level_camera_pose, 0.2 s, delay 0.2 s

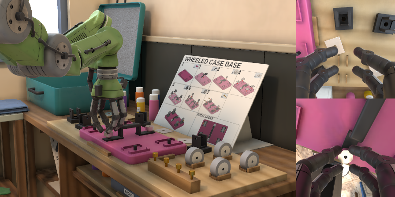R -119 321 1216, 0 100 0, 85 0 -53, 10, tips 19 -13 147, 18 13 147, -18 13 146, -18 -13 146. L -172 269 1492, 0 100 0, -54 0 84, 24, tips 19 20 146, 18 -20 147, -18 -20 147, -18 20 147. Base. Camera 404, 0 19 98, 100 0 0
R470580554500600500585500447010t500500500i500500500m500500500r500500500 L457567623500600500446500584024t500500500i500500500m500500500r500500500 B500500500

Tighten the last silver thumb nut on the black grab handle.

R470582554500600500594500535010i500500501 L457567623500600500446500584025t500501500i500499500
